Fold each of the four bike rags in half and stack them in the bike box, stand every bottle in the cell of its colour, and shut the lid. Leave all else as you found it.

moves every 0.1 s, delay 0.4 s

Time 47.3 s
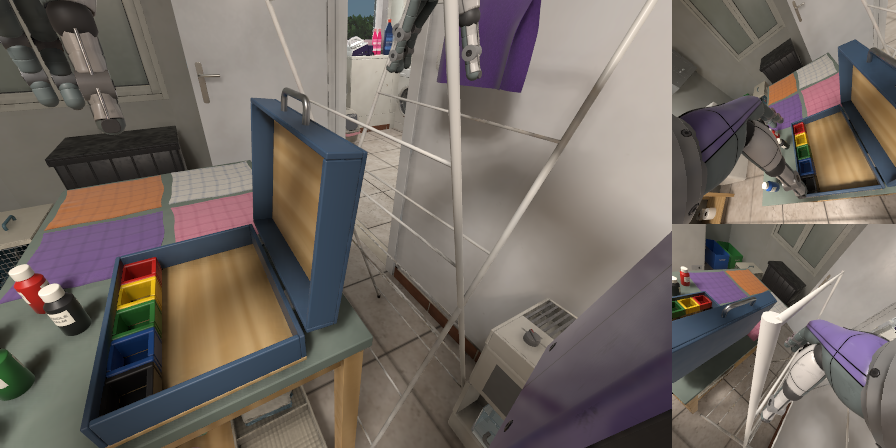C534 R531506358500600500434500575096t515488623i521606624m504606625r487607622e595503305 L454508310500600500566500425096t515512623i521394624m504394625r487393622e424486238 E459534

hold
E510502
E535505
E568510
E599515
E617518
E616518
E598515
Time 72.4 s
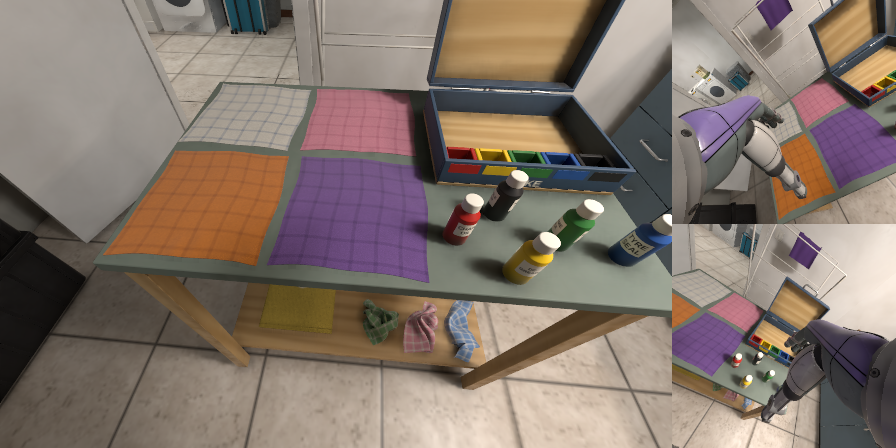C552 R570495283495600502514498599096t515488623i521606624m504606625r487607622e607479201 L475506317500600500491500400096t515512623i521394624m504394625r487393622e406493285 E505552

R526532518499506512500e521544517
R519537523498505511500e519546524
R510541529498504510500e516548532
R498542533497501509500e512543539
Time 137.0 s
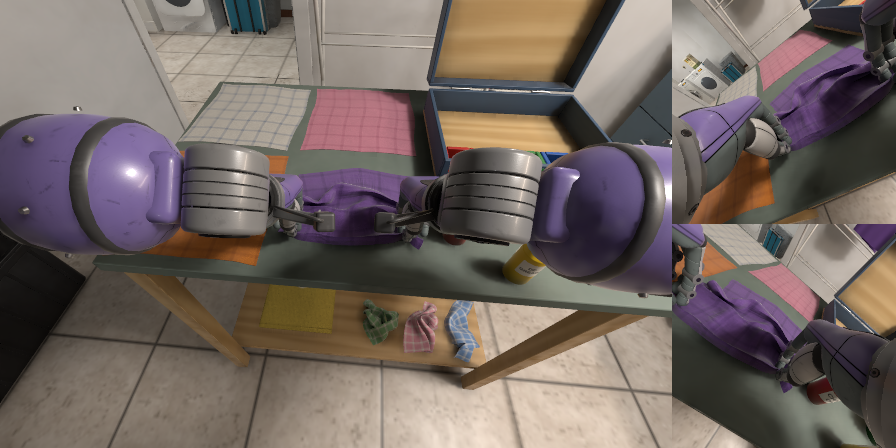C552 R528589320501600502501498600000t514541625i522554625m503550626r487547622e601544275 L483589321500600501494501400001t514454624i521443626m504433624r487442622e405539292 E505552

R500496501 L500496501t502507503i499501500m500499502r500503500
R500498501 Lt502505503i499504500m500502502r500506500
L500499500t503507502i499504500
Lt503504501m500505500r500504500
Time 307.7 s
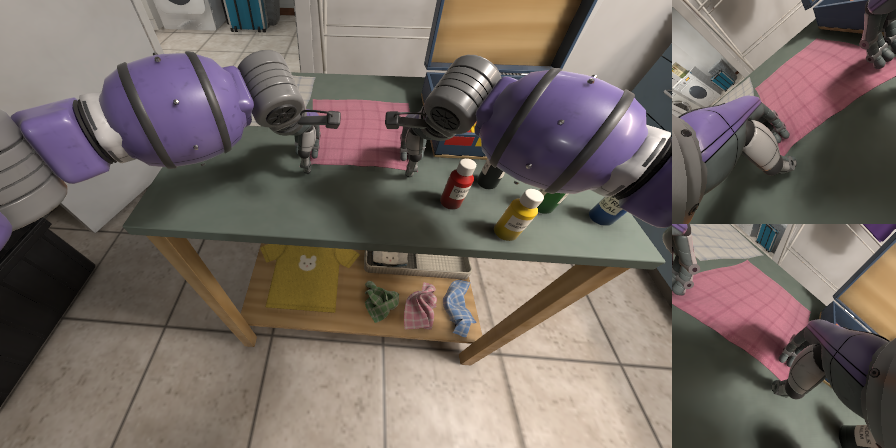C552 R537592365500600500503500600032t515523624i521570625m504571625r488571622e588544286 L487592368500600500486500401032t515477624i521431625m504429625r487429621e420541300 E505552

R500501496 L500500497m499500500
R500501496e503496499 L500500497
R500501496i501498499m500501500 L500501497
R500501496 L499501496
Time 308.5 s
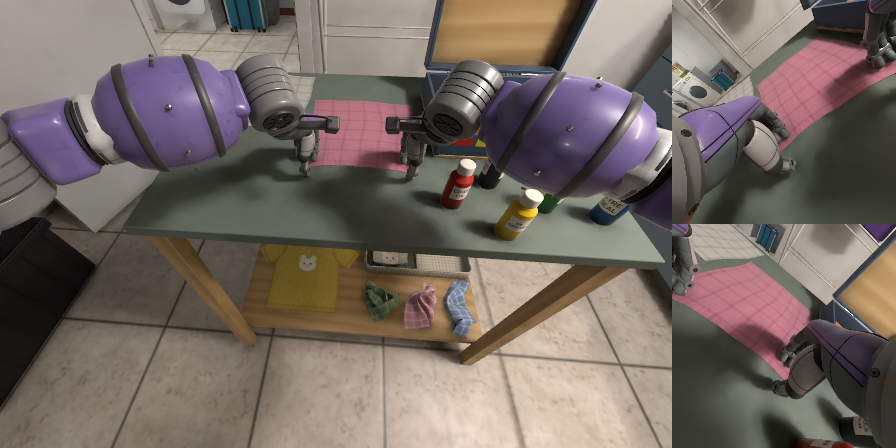C552 R536592362500600501503499600032t515523624i521571626m504569625r488571622e590544285 L486593365501600500486500401031t515477624i521430625m504430625r487429621e419540300 E505552

R499501496i500501501 L500500497
R499501496 L500500497
R500501496 L500500497
R500501496m501497499 L500500497
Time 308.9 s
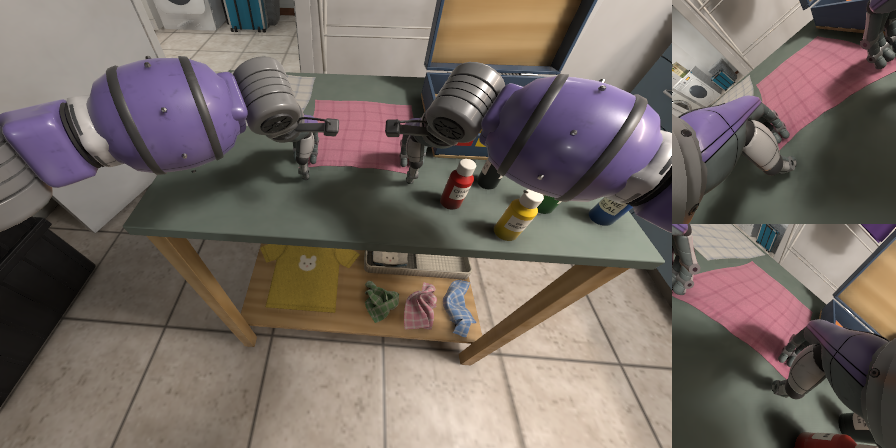C552 R536592361500600501503499600032t515523624i522569625m504572626r488571622e591544284 L486593363500600500486500401031t515477624i521430625m504430625r487429621e418540299 E505552

R500501496i499498499 L500500496m499500500
R500501496m500499500 L499500496
R500501496i499496499m500501500 L499500497
R500501496 L499500497
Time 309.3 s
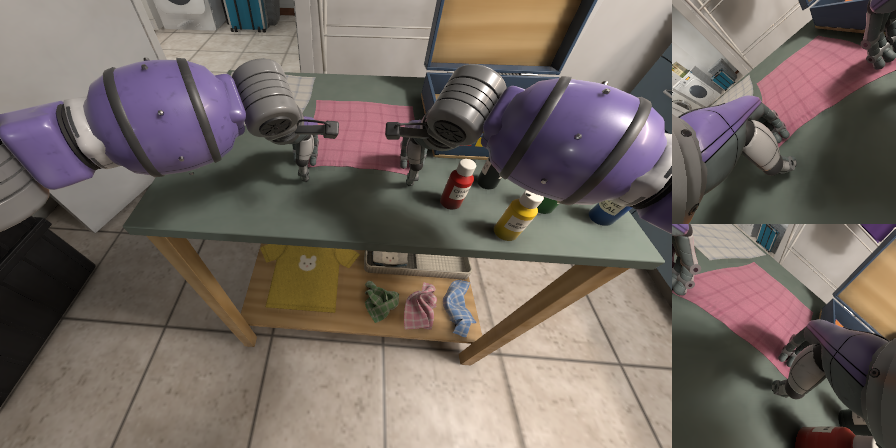C552 R536592359500600501503499600033t515523624i522572626m504570625r488571622e592544283 L486593362500600500486500401031t515477624i521430625m505430625r487429621e417540299 E505552

R499501496i500496500m500501500 L500500497
R499501496 L500500497
R500501496 L500500497
R500501497i500495499
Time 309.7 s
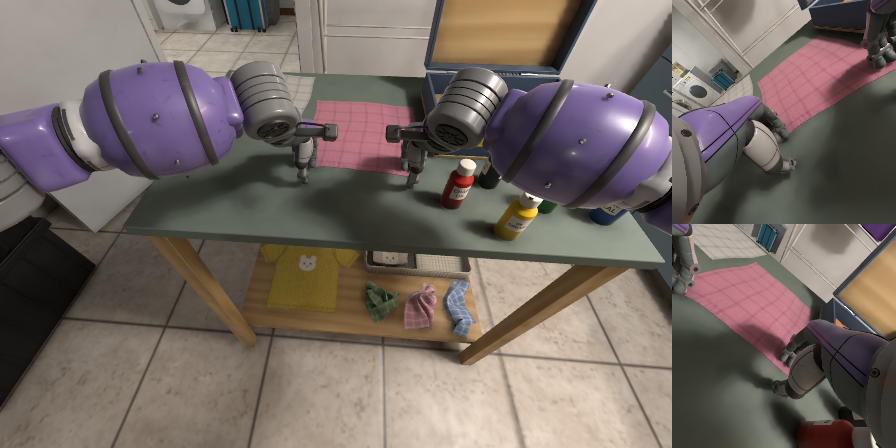C552 R536593358500600501503499600032t515523624i521572625m504570625r488571622e592544283 L486593360501600500486500401031t515477624i521430625m504430625r487429621e416540298 E505552

hold
Ri500495499
hold
Rt500497500i500500499m500504500r500504500 Lt500504500i500496500m500496500r500496500
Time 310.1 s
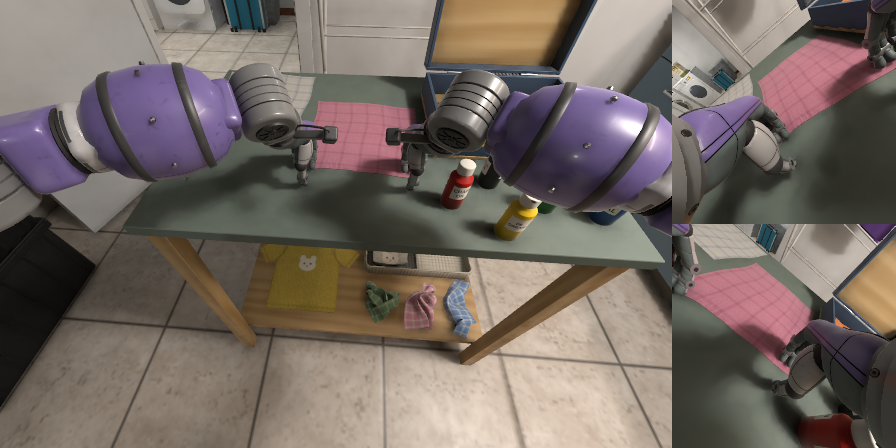C552 R536592356500600501503499600032t515523624i521572626m504570625r488571622e593544282 L486593359500600500486500401032t515477624i521430625m504430625r487429621e415541298 E505552

R500497500t500491500i501507500m500509500r500509500 L500497501t500509500i500490500m500491500r500490500
R500495500t500488500i501513500m500512500r500512500 L500495503t500512500i500487500m500488500r500488500
R500495501i500513500m500511500 L500496504
Ri500507500m500505500 L501498505
R500499501 L501499505
L500500505
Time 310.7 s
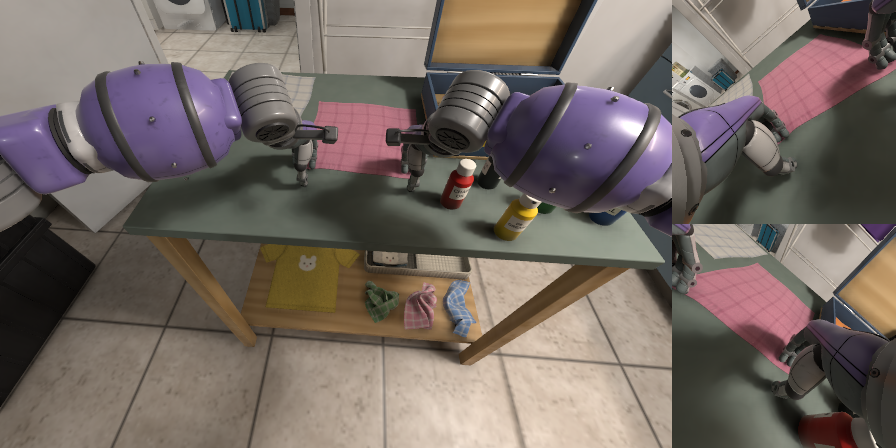C552 R536592356500600500503500600037t515520624i521571625m504573625r488574622e593544282 L486592359500600500486500401039t515480624i521426625m504426625r487425622e415540298 E505552

R500500501 L500500505
R499500501 L500500506
L501500505
R500500501 L501501505
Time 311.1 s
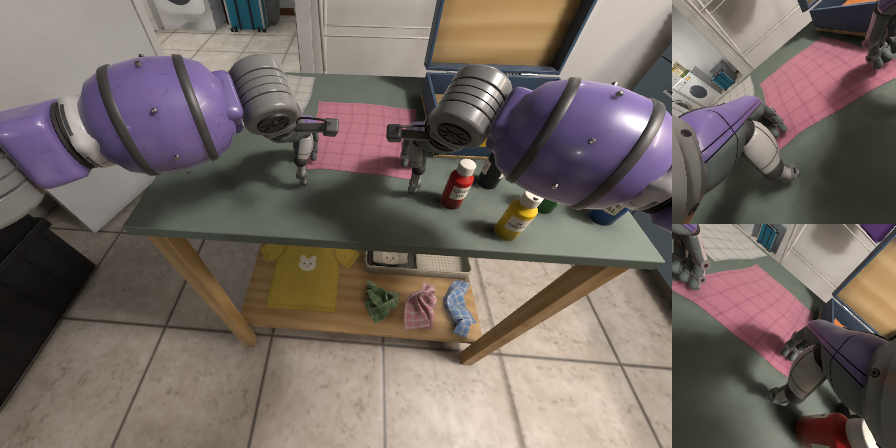C552 R536591356500600500503500600057t515511624i521583625m504583625r488583622e593544282 L486591361500600500486500401057t515489624i521417625m504417625r487417621e416540299 E505552

R500502501 L501502503
R500503500 L500503501
R500504500 L499504500
R500504500 L499504500
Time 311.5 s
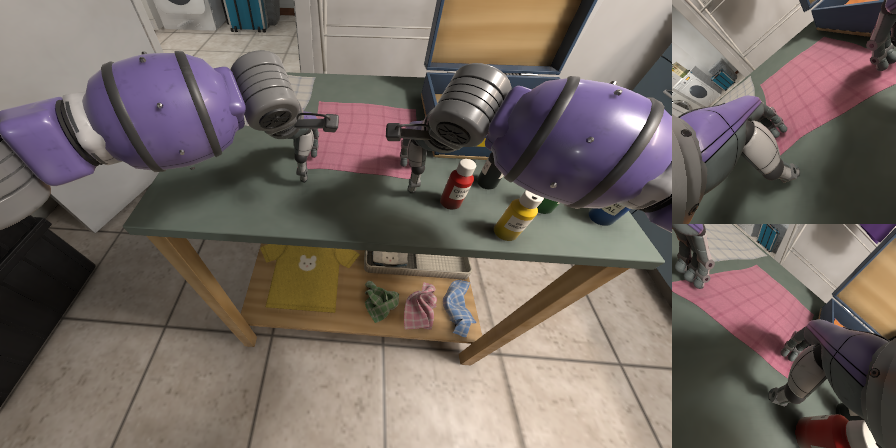C552 R536591356500600500503500600057t515511624i521583625m504583625r488583622e593544282 L486591363500600500486500401057t515489624i521417625m504417625r487417621e417540299 E505552

L500503500
R500501500
hold
hold
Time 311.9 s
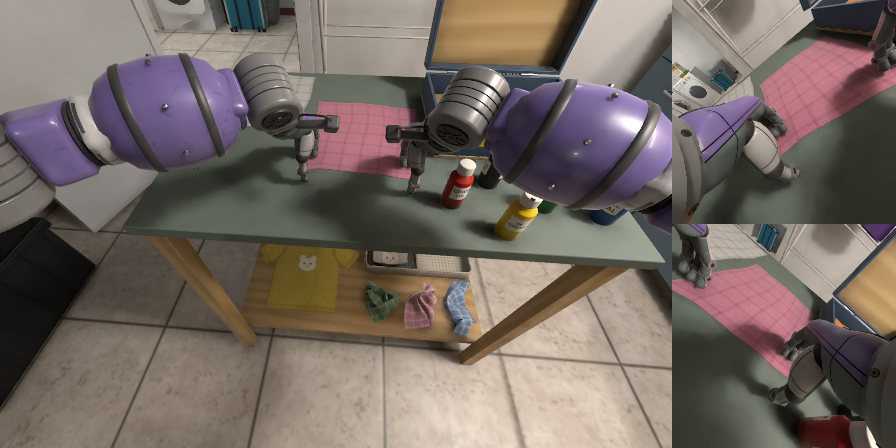C552 R536592357500600500503500600057t515511624i521583625m504583625r488583622e593544282 L486592364500600500486500401057t515489624i521417625m504417625r487417621e418541299 E505552

R500501499m500500501 L500501498m501499501
R500501497 L500501496
R500501496 L499501496
R500501496 L500501495
R500502496 L500501495m500503500
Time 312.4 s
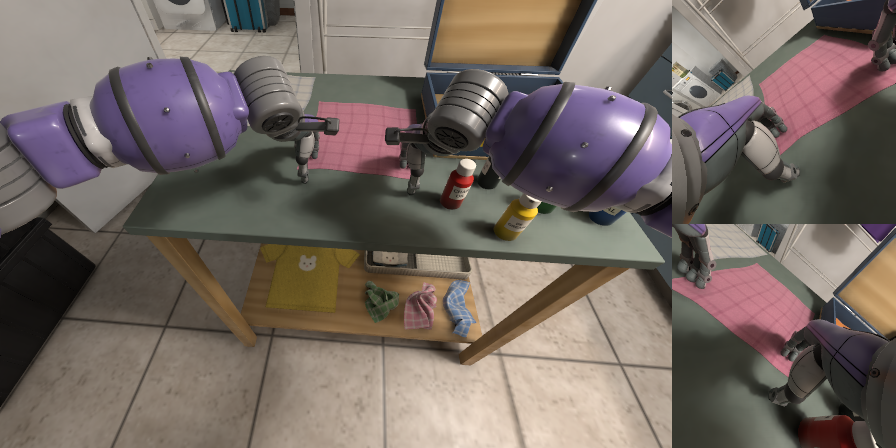C552 R536593357500600501503499600057t515511624i521583625m504583625r488583622e593545282 L486593364500600500486500401057t515489624i521417625m504417625r487417621e418541299 E505552

R500502496m500497500 L500501495m500504499
R500502496m499496499 L500501495m500505499
R499502496m499495499 L499501495e498497500
R500501496m500494499 L499501495m500504500
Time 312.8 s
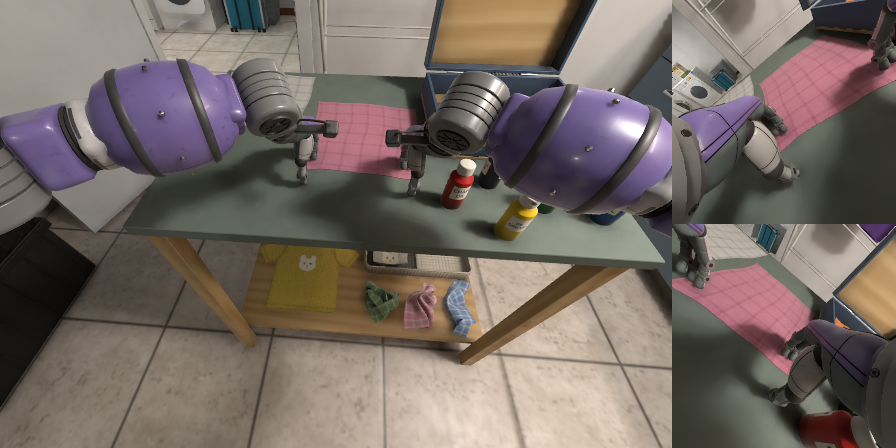C552 R536592355500600501503499600058t515511624i521583625m504586626r488583622e593545282 L486592363500600501486501401059t515489624i521417625m504414626r487417621e417541299 E505552

R500501496 L499501495
R500501496 L500501495
R500501496m500497500 L500501495m500503500
R500501496 L499501495
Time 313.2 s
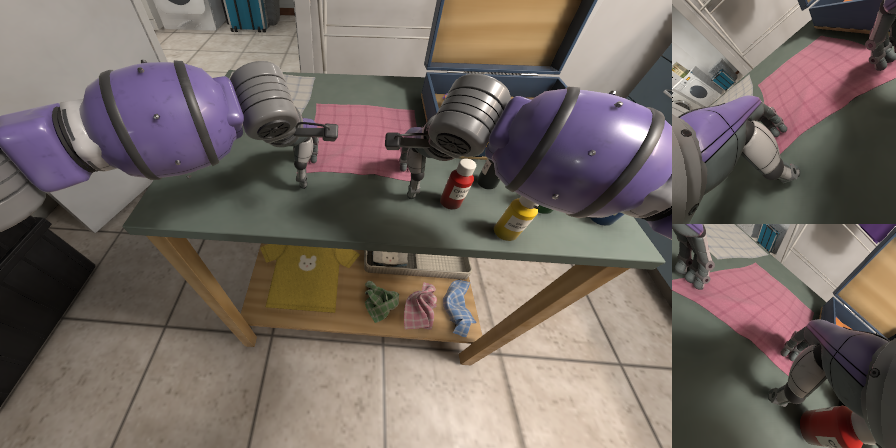C552 R535592354500600501503499600058t515511624i521583625m503585625r488583622e594545281 L486592361500600500486501401058t515489624i521417625m504417625r487417621e416540298 E505552

R499501497 L499501495
R499501497 L500501496
R499501496 L500501496
R500501496 L500501495
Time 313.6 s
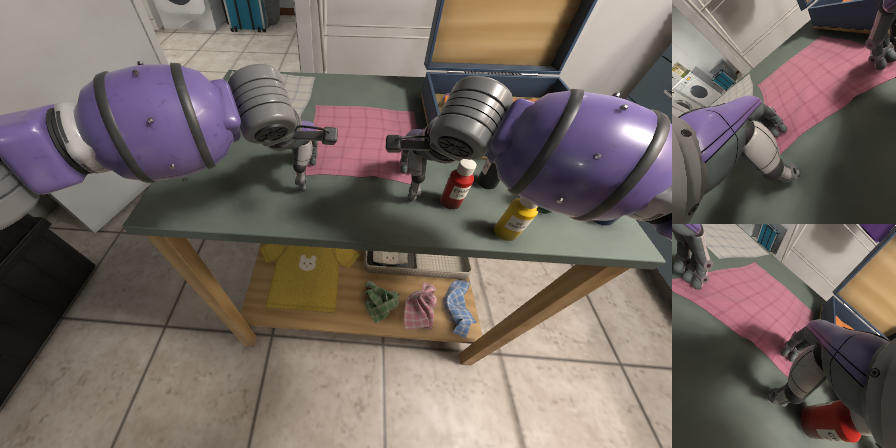C552 R535592352500600501503499600057t515511624i521583625m504583625r488583622e595545281 L486592359500600501486501401057t515489624i521417625m504417625r487417621e415540298 E505552

R500501496 L499501495
R500501496m501498500 L499501495
R500501497 L499501495
R500501497m501498501 L499501495
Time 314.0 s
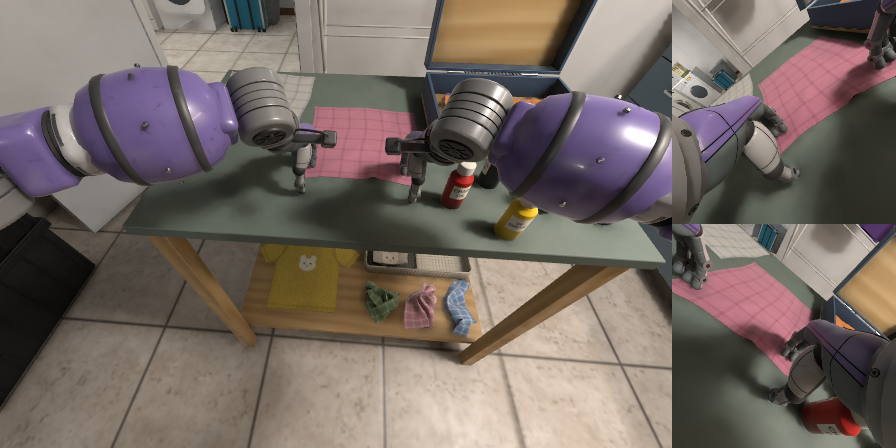C552 R535592351500600501503499600057t515511624i521583625m503583625r488583622e595545280 L485592357500600501486501401057t515489624i521417625m504417625r487417621e414540297 E505552

R499501496 L499501496
R499501496 L500501496
R499502496 L500501495m499504500
R500502496m500495499 L500501495
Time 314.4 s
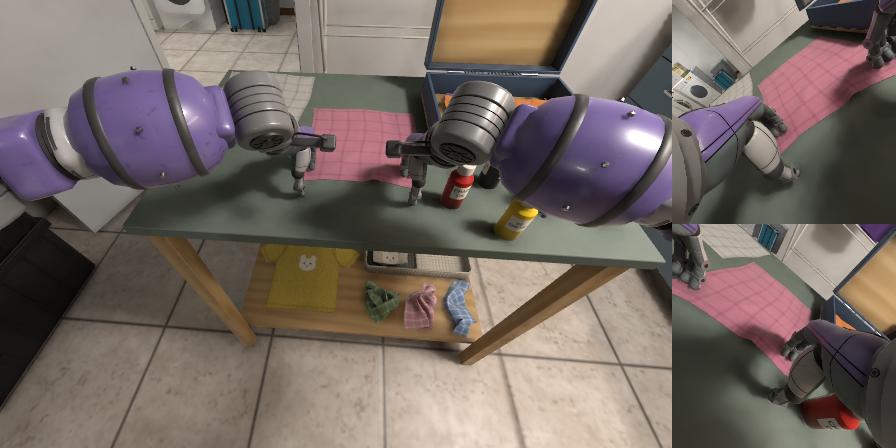C552 R535592350500600501503499600057t515511624i521583625m504583625r488583622e596545280 L485592355501600501486501401057t515489624i521417625m504417625r487417621e413541297 E505552

R500502496 L499501495
R500502496e501497500 L499501495
R499501496 L499501496
Rm500496500 L500501497m501502500
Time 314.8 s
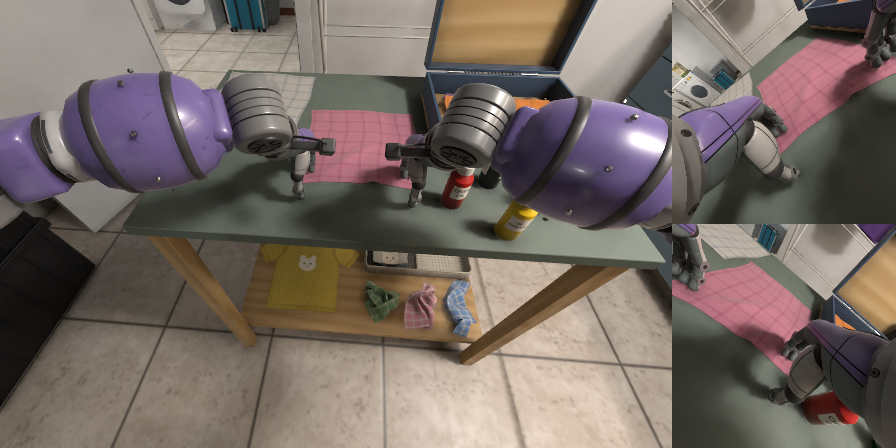C552 R535592348500600501503499600058t515511624i521583625m504585626r488583622e596545279 L485592353500600501486501401057t515489624i521417625m504417625r487417621e412541296 E505552

R500501499
hold
L500501500
R500501499
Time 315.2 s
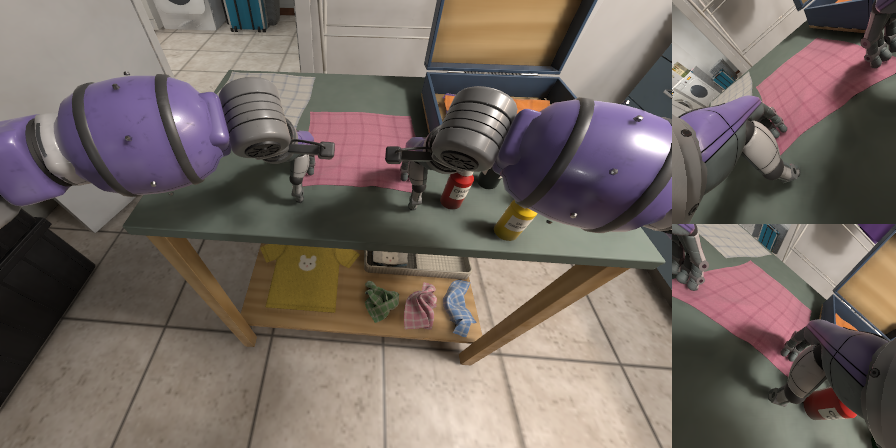C552 R535592347500600501503499600057t515511624i521583625m504583625r488583622e597545279 L485592351500600501486501401057t515489624i521417625m503418625r487417621e411541296 E505552

R500501497 L500501497
R500501495 L500501495m500501500
R499501494 L499501494
R499501493 L499501493m500502499
R499501493 L500501493
R500501494 L500501494
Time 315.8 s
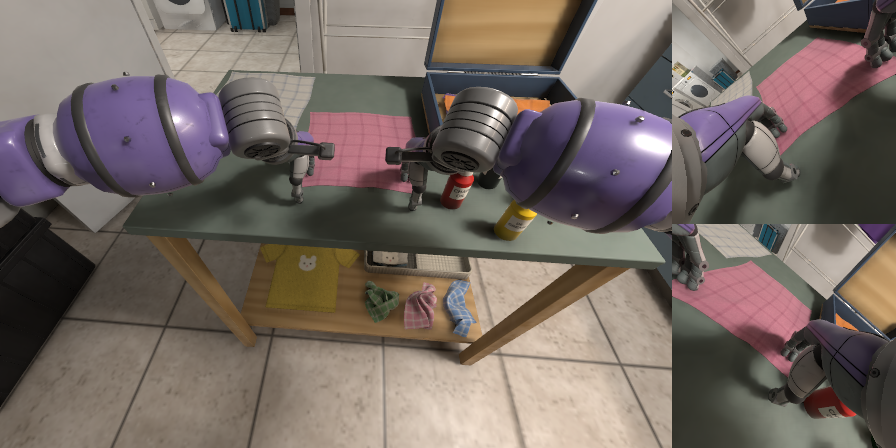C552 R535592346500600501503499600057t515511624i521583625m504582625r488583622e597545279 L485592351500600501486501401057t515489624i521417625m504418625r487417621e411541296 E505552

R500501494m500498500 L499500494
R500501494 L499500494
R499501493 L499500494
R499501493 L500500494m500502501
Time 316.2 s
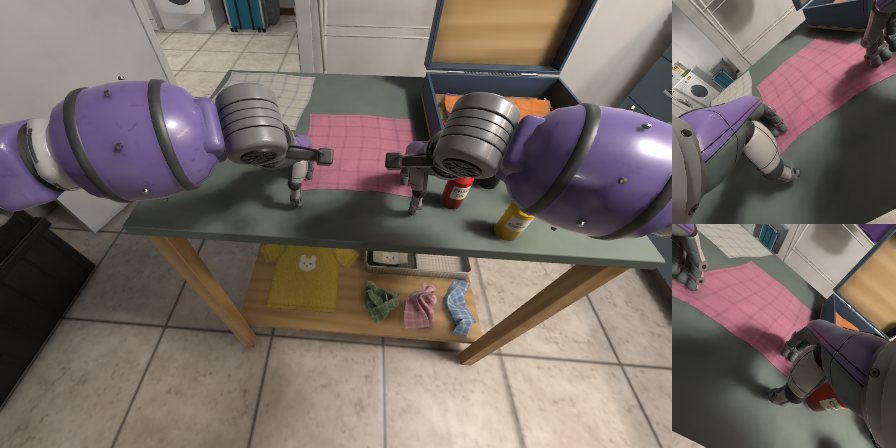C552 R534592344500600501503499600057t515511624i521583625m504582625r488583622e598545278 L484593348500600500486501401057t515489624i521417625m504417625r487417621e410541295 E505552

R499501494 L500500494e499496500
R500501494 L500500494
R500501493 L499501494
R500501493 L499501494
